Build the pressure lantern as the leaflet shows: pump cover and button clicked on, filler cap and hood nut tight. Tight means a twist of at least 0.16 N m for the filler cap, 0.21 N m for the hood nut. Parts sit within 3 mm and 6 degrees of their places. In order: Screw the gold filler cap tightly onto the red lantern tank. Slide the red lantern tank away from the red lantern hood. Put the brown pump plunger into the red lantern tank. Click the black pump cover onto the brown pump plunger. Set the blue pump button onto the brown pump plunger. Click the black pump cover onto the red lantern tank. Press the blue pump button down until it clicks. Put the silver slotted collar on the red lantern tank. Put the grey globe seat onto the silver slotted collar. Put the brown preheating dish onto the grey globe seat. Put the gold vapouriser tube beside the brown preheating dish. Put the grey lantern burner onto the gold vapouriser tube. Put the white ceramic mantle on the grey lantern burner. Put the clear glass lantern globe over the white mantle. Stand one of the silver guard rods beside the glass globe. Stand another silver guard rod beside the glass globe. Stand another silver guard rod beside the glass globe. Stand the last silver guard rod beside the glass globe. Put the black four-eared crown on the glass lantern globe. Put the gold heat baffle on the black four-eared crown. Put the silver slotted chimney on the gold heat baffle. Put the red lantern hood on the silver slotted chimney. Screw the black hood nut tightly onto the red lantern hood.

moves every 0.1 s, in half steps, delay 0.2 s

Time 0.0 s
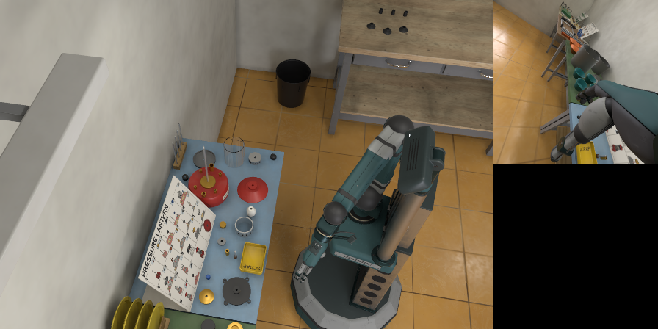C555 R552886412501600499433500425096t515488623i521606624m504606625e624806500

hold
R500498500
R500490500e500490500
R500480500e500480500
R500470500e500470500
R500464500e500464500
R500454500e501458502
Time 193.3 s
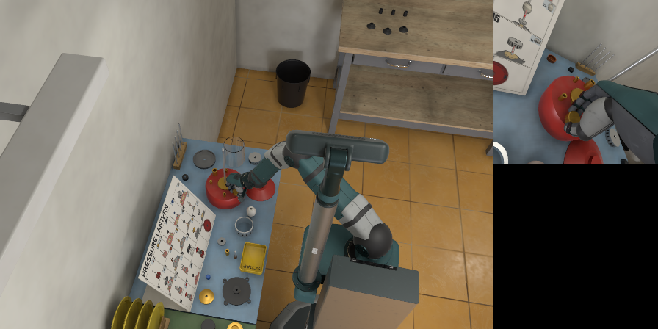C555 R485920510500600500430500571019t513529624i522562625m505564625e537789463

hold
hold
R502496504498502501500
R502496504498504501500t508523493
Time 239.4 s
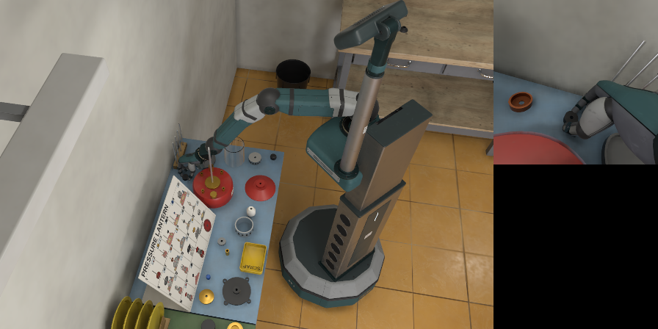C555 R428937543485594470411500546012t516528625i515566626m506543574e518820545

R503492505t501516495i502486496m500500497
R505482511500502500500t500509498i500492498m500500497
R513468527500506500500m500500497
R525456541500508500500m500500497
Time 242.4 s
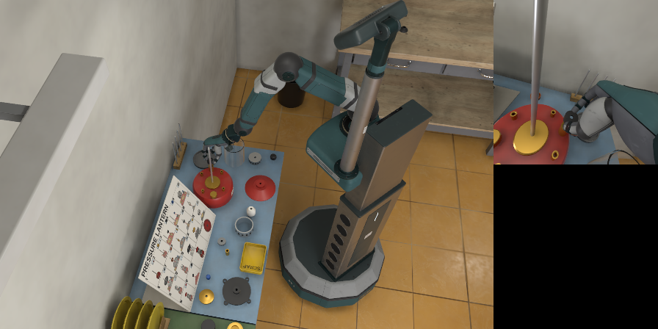C555 R458905542484594470412500547011t515529624i516566625m507545563e532778545

R500524500
R502528499
R502528499
R502524499
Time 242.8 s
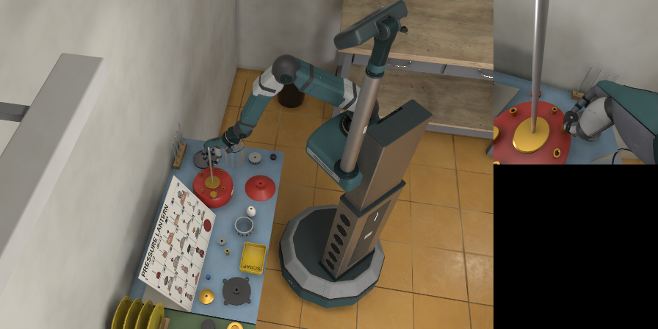C555 R458909542484594470412500547011t515529624i516566625m507545563e531780545

R500518500
R500514500
R500512500
R500514500t501510497i501490497
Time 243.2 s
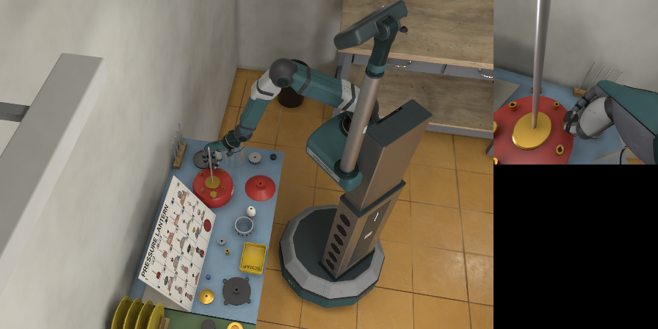C555 R459914541484594470411500547011t515529624i516565625m507545563e528784545

R500516500t501513496i501488496
R500518500t501515496i501486496
Rt502518494i502484495
Rt502520494i503483495
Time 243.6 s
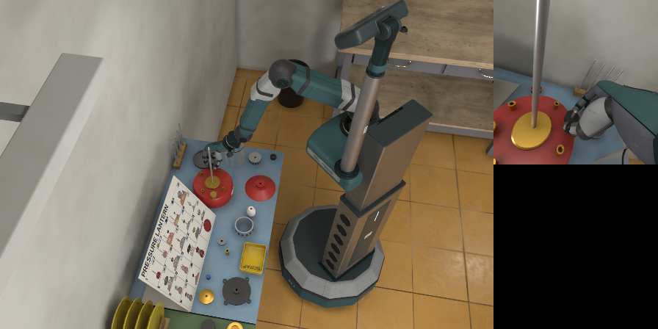C555 R458915541484594470412500547011t516529624i516564624m507545563e528786545

Rt502523492i503481493
Rt502522493
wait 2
R503506501
R503502501
R500496500
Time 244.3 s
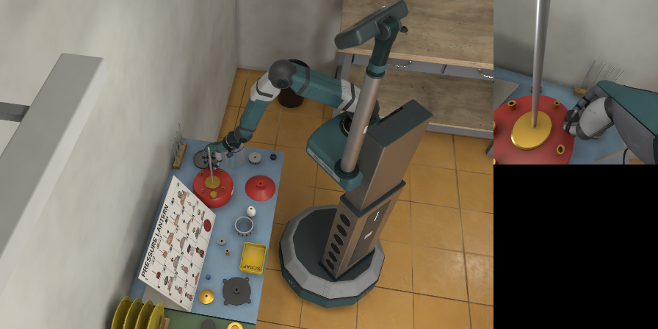C555 R458915541484594470411499547011t516529624i515564624m507545563e527786545

R500492500
Rt502519494i503484495
Rt502516495i503486496
Rt502519494i503484495
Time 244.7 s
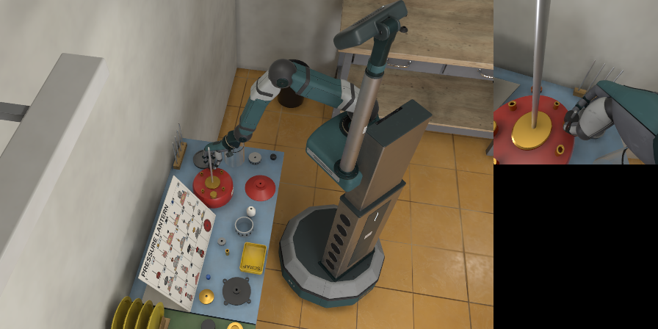C555 R458915541484594470411500546011t515529624i515564624m507545563e528785545

Rt502521493i503481494
Rt502520494i502482494
Rt502518495i502484495
Rt502520494i502482494
Rt502522492i503480493
hold
Rt503522492
hold
Rt502517495i502485495
R501494502t501506499i501495499
Rt500499500i500501500
R502494499t500497500i500503500
R502492499t500496500i500505500
R502488499t500493499i500508500m500499505
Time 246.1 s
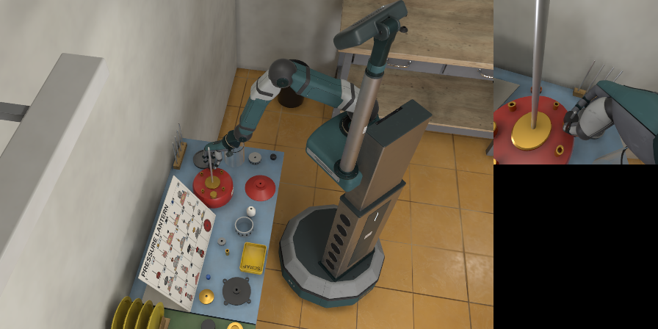C555 R458914541484594470412500547013t515528625i515565625m507545563e528785545

R504478498502496499500t500494500i500505501m500499506
R512456496506492499500t500497500m500500506
R522436491509488500500m499500506
R543436479512484501500m499500506
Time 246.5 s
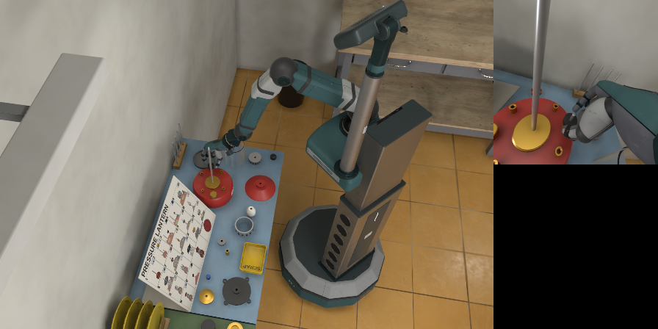C555 R459911541484594470411500546022t515521624i515572625m507544566e529782545

R563452465513478503500m500500502
R574480446513472505500m500500502
R572504429513468505500
R555518417513466505500
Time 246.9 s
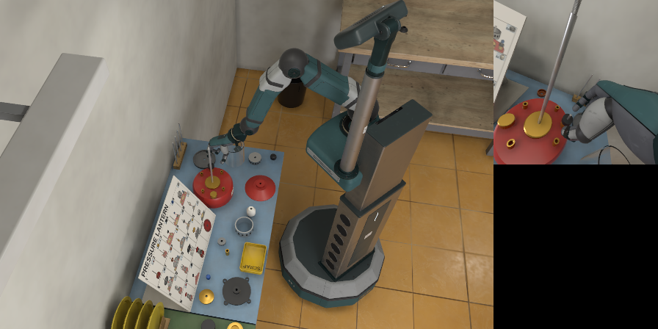C555 R467900538486596476407495535023t515521624i515573626m506544573e537771543

R535520409513464503500m500500501
R517518403513464503500
R504514400512464501500
R493514394512464501500
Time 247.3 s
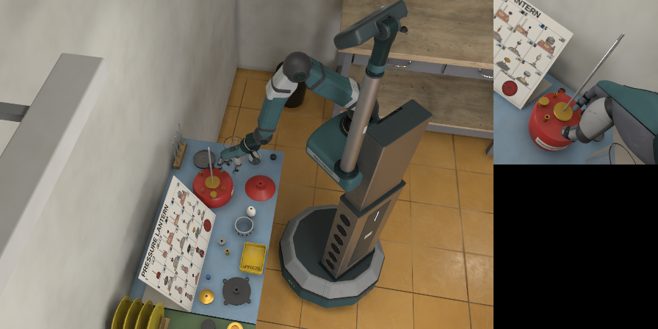C555 R478902523488598483401490512023t515521624i515573626m506543574e538769534

R486516391512464501500
R481518389512466501500
R478520388512466501500
R477522386512466501500
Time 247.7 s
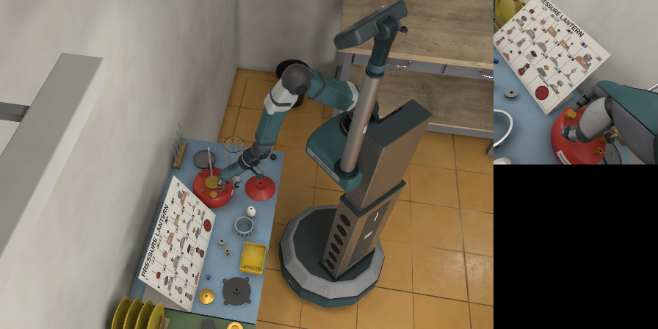C555 R477905503490599489402489486022t515521624i515573626m506543574e537773523

R477524386510468502500
R476526389510470502500
R476528389510470502500
R476532392510472502500
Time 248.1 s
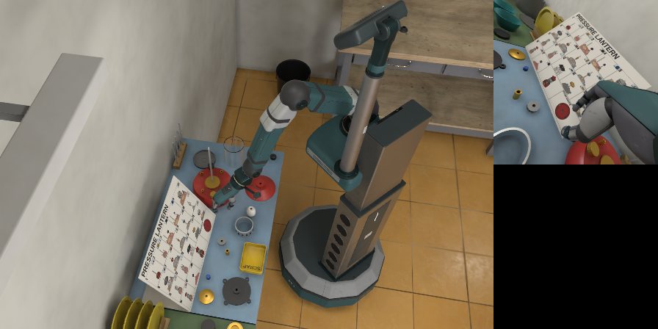C555 R472910481492600496408491462022t515521624i515573626m506543574e536780512

R477534391510472502500
R478536393510474502500
R478536393508474503500
R477538395508476503500
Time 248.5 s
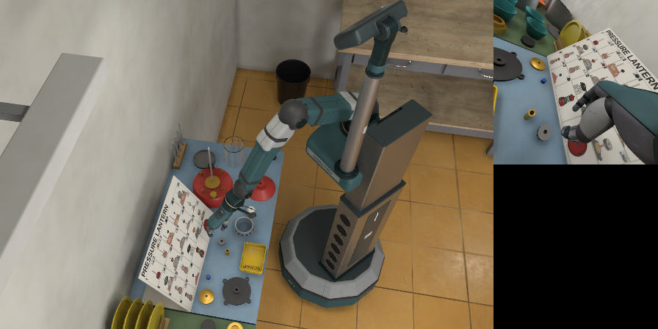C555 R467916459491600502418494444022t515521624i515573626m506543574e535791502

R478540397508476503500
R481540407508478503500
R484538419508480503500
R490530443505486502500
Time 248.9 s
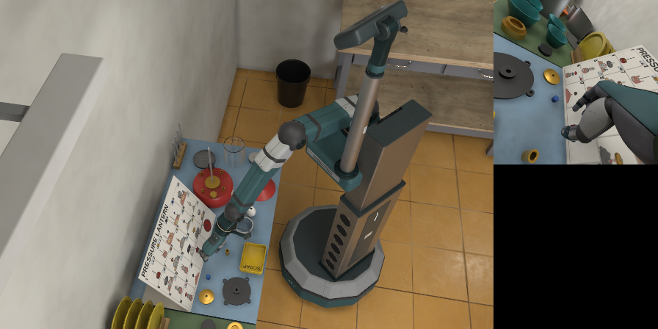C555 R462924438489599508429498430022t515521624i515573626m506543574e535808492

R493522468502492504500
R497510486
hold
R500500500500500500500
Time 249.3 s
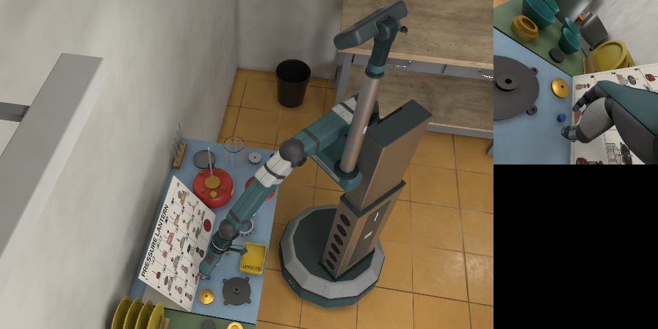C555 R460930426487599511437501422022t515521624i515573626m506543574e536823488

hold
hold
hold
hold
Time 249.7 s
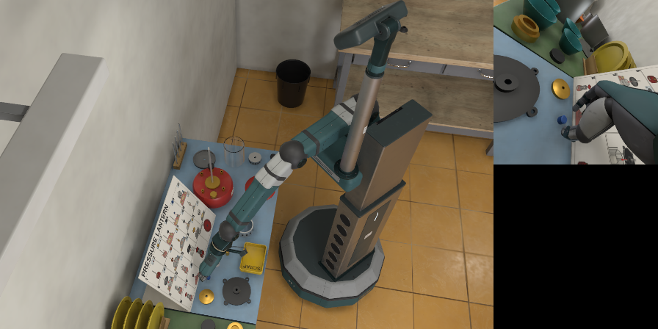C555 R459931425487599511437500422022t515521624i515573626m506543574e536825488

hold
R500508500t500505500i500494500
R500516500
R500524500t500505500
R500526500t501505499i501493498
R500522500t500501500i500500499
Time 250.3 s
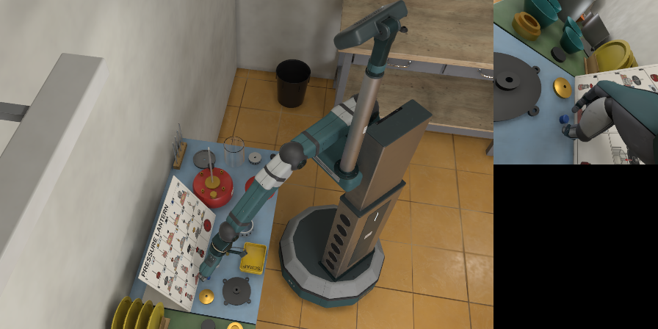C555 R459933425487599511437500422016t515525624i515568626m506543574e536826488

R500514500
R500506500i499503501
hold
hold
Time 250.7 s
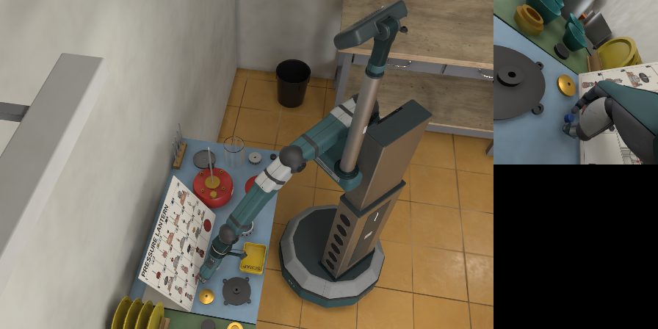C555 R459937425487599511437500422014t515527624i516567625m506544574e537831488

hold
Rt500505500i500494500
hold
Rt500505500i500494500
Rt500504500i501493500
Rt500504500i501494500
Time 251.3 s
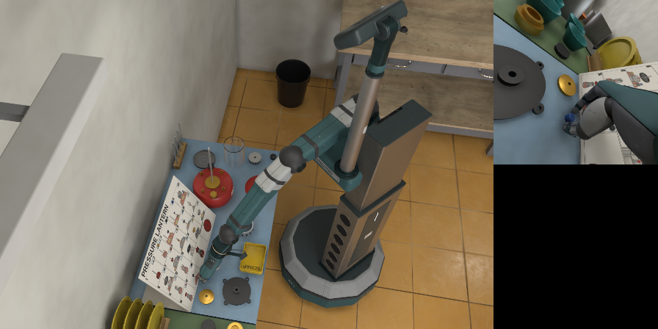C555 R459937425487599511437500422009t515530624i515564626m506544574e537831488

Rt500501500i500497499
Rt501508497i502491496m500500499
Rt502516494i503484493m500500497
Rt502522492i503480492
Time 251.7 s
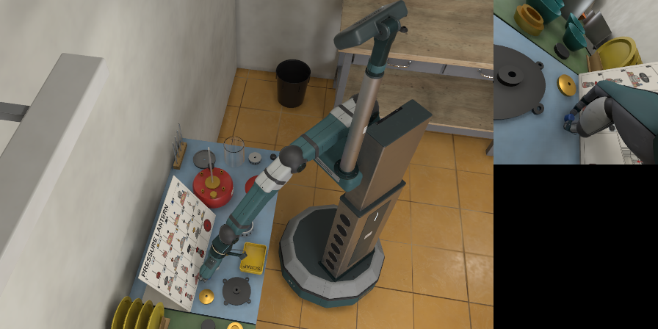C555 R459937425487599511437500422006t515531625i516560626m506544574e537831488

R502488504t502521493m500500497
R503476510m500500497
R508462534500504500500m500500497
R515456562500506500500m500500497
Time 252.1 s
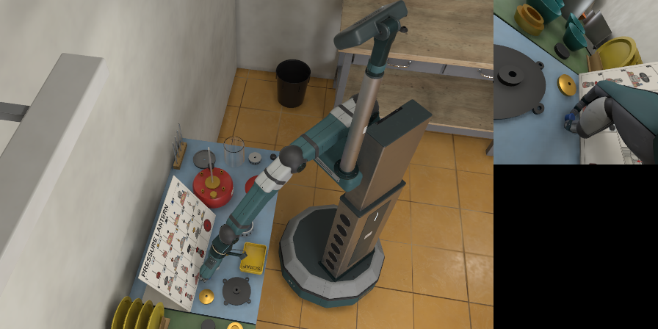C555 R459937425487599511437500422003t515533624i516558625m506544571e537830488

R520452586500510500500
R524456602500512500500m500500497
R524458608502512499500
R524460611502512499500
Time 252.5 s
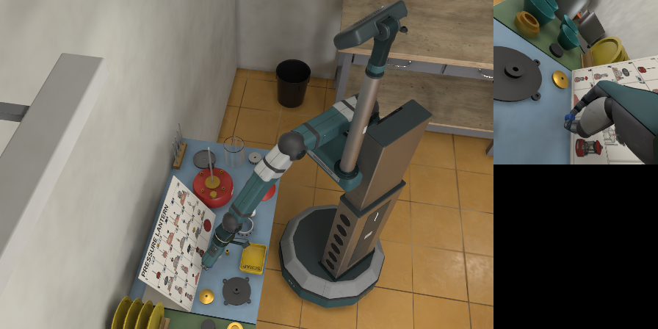C555 R462928436487598511434499425003t515533624i516559625m506544568e535813491

R524462613502514499500m500500497
R523464614501516497500
R521466615501516497500
R521466615502518499500
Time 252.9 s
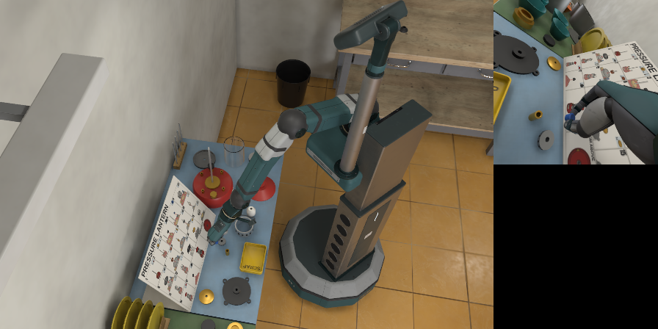C555 R467920458487598512428499431003t515533624i516559625m506544565e535795500

R520466617502518499500
R519466615502520499500
R517466616502520499500
R517466616502520499500
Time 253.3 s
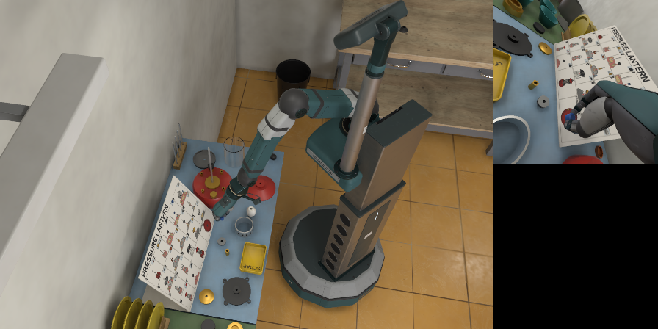C555 R472913480489599513420499440003t515533624i516559625m507544563e536782510

R515466617502522499500
R514468618502524499500
R510468620500524500500
R504468621502524499500
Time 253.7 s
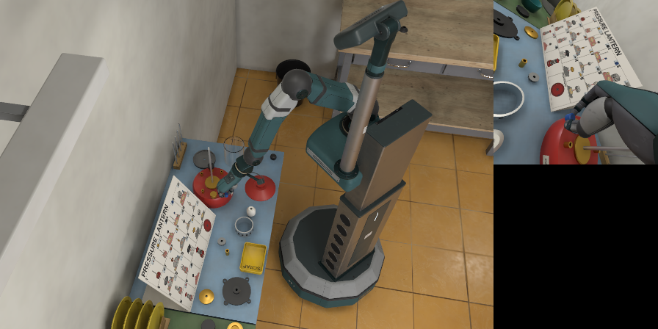C555 R476906503491599515412500452003t515533624i516559625m507544563e538773522

R497470620502526499500
R487474618502526499500
R465482602500522500500
R444494581502516499500
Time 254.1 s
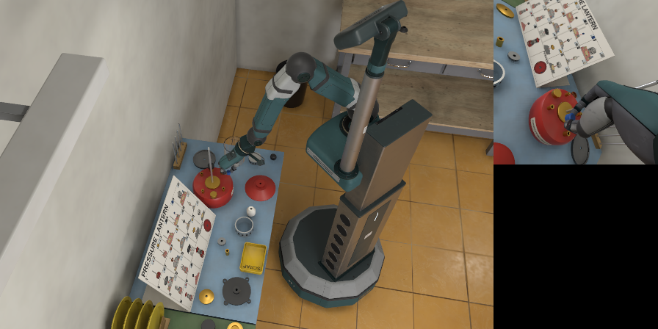C555 R478900526494599516405500468003t515533624i516559625m507544563e541766534

R426510548
R422520518
R437520500
R460514495
